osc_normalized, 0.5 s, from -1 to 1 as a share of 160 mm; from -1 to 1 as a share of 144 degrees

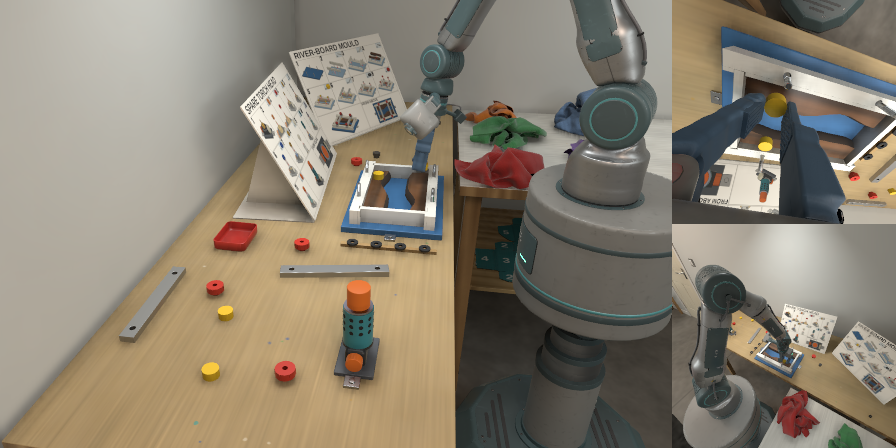R 407 -147 79, 14 7 -99, 5 100 7, 24. Base. Camera 445 1123 598, 11 -87 -48, -99 -13 0

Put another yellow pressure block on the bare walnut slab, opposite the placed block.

[0.002, 0.048, -0.050, 0.000, -0.002, 0.004, 1.00, 0.000, 0.000, 0.000]
